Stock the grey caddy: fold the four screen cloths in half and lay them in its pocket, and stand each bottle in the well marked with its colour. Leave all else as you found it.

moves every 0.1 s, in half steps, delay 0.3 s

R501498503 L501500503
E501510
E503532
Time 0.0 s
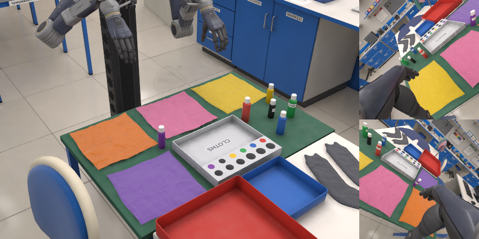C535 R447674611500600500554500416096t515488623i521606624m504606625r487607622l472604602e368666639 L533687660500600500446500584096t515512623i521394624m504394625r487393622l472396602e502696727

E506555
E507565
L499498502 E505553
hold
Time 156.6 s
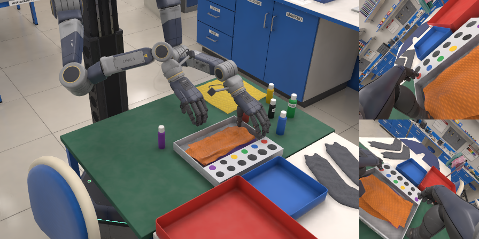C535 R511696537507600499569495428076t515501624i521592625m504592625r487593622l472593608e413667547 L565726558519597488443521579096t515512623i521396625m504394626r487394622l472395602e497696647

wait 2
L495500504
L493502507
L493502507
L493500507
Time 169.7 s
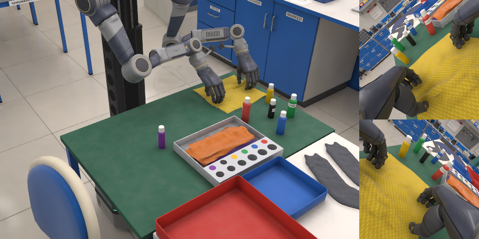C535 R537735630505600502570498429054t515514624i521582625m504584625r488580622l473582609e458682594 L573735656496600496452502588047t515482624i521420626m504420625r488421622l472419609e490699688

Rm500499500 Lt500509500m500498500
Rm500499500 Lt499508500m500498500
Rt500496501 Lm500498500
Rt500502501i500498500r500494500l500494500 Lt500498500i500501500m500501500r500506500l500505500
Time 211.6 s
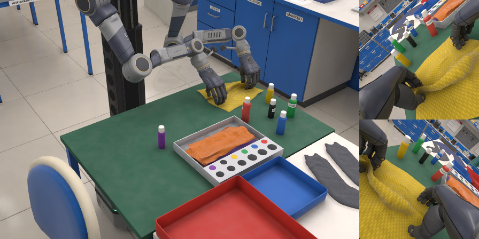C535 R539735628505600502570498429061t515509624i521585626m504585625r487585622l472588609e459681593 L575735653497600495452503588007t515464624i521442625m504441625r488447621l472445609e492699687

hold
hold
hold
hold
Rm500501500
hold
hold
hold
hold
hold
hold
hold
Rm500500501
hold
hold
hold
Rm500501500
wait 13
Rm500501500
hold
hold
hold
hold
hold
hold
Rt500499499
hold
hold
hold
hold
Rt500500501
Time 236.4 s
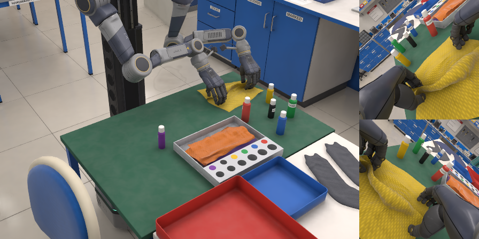C535 R539735628505600503570498429062t515508624i521585626m504585625r487585622l472588609e459681593 L575735653497600495453503588007t516464624i521442625m504441625r488447621l472445609e492699687

hold
hold
Rm500501500
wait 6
Rt499499499m499500500
hold
hold
hold
hold
Rt500500501m500500501
hold
hold
hold
Rm500499500
hold
hold
hold
hold
Rt500501500m501499500
hold
hold
R496498502t500497500i500504500m500503500r500504500l501501500
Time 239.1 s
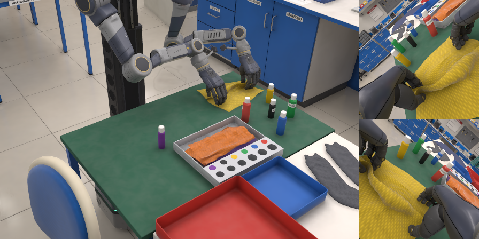C535 R539735628505600503570498429062t515508624i521585626m504585625r487585622l472588609e459681593 L575735653497600496453503588007t516464624i521442625m504441625r488447621l472445609e492699687

R496494502t500499500i500502500m500502500r500501500l500501500
Rl500501500 L495506504
R500500500t500502500i500497500m500498500r500497500l500498500
R500502500t500504500i500499500m500499500l500498500
R497502500t500502500i500498500m499498500
Rt500505500
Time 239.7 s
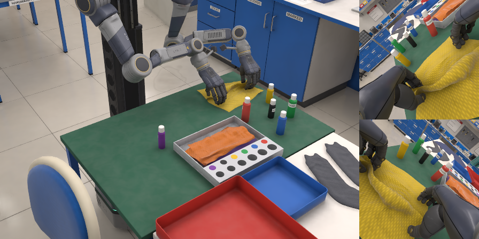C535 R538735628505600502570498429065t515507624i521587626m505587625r487587622l472589609e459681593 L575735653497600495452503588007t515464624i521442625m504441625r488447621l472445609e492699688

Rt500502500i500498500m500497500r500498500l500498500
Rt500504500m500499500r500495500l500495500
Rt500510500i500495500m500497500
Rt500516498i500493499m500496499r500496500l500497500
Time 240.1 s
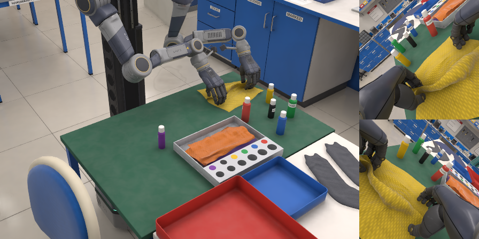C535 R538735628505600502570498429059t515511624i521585626m504585625r487585622l472587609e459681593 L575735653497600495452503588007t515464624i521442625m504441625r488447621l472445609e492699688

Rt500515498i500493499m500495499r500497500l500498500
Ri500494499m500494499r500495500l500495500
R499500502t499489501i500503500m500500501r500502500l500502500
hold
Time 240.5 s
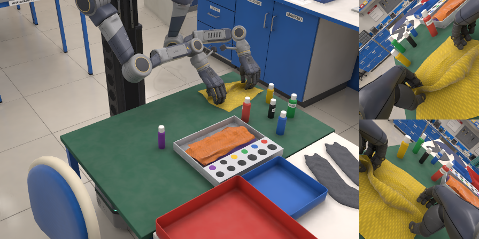C535 R538735628505600502570498429043t516522624i521578625m504581625r487580622l472581609e459681593 L575735653497600495452503588007t515464624i521442625m504441625r488447621l472445609e492699688

hold
Rt500494500m500502500
Rt500496500m500502500
L499498502500500500500
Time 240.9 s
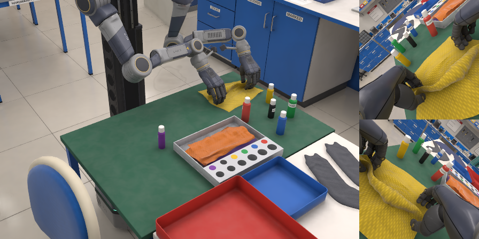C535 R538735628505600502570498429047t515517624i521579625m504579625r487580622l472582609e459681593 L575735653497600495452503588007t515464624i521442625m504441625r488447621l472445609e492699688

Rt501497501
hold
L497500500
Rt501498500 Lt499500500
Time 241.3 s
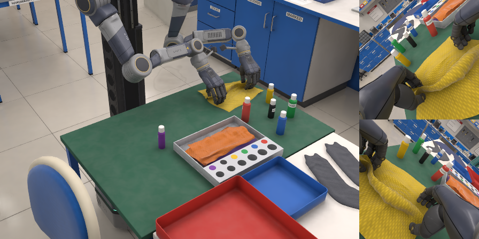C535 R539735628505600502570498429052t515513624i521580625m504580625r487581622l472583609e459681593 L575735653497600495452503588008t516465624i521442625m504442625r488447621l472445609e492699687

Rt501499500r500497500l500497500
Rt500506499i500497500m500498499r500494500l500494500
Rt501511499i500494500m500497500 Lr500501500l500501500
Rt501515498i500492500m500496500
Rt501514498i500493500m500495500r500497500l500497500
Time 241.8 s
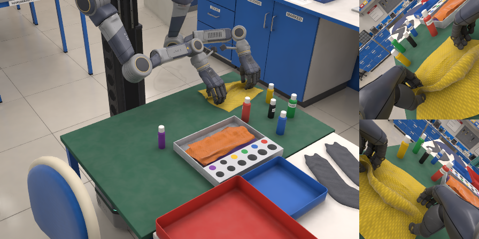C535 R538735628505600503570498429052t515513625i521580625m504581625r487578622l472580609e459681593 L575735653497600495452503588007t515464624i521442625m504442625r488447621l472445609e492699687

Rt500510498i500494499m500494499r500495500l500495500
Rt500505499i500495499m500493499r500494500l500494500
R497500500t500500501i500497500r500495500l500495500
Rt499489502i500505501m500501501r500504500l500504500
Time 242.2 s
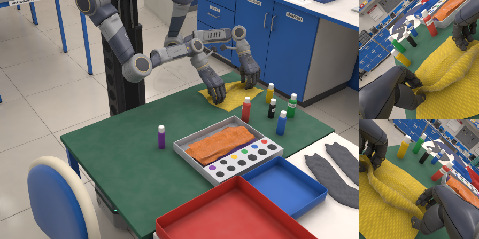C535 R538735628505600502570498429028t516530622i521571625m504575625r487573622l472575609e459681593 L575735653497600496452503588007t515464624i521442625m504442625r488448621l472446609e492699687

Rt499489502
hold
Rt500494501
Rt500495500m500502500
